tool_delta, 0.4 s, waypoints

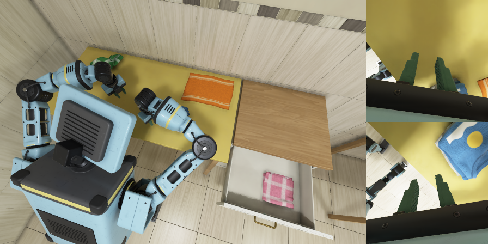R -157 776 375, 1 100 0, 70 0 71, 31. L -361 779 550, 3 99 12, 78 -10 62, 31. Base. Camera 1787, 0 90 43, 100 1 0

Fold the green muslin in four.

R500500500 L500500500 B542570500
